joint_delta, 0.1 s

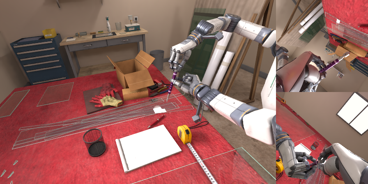R joints 108 25 -93 100 85 -39 28, 461 114 296, 17 29 -94, 51 79 33, 6, tips 16 36 124, 23 57 125, 6 56 125, -10 41 58, -21 40 53. L joints 99 80 -122 133 114 16 -147, 463 133 245, 98 -17 13, 12 94 33, 10, tips 14 -34 124, 24 -59 125, 6 -59 125, -10 -43 56, -22 -42 51. Torso joints 553. Camera 266 737 579, 48 -70 -53, -85 -51 -9

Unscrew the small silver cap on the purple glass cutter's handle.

R445494560432666475174494t499513495i498492497m500494497r499501498l500501498 L500500501499499500502490t501484495i498508498m500508497r500500500l501500500
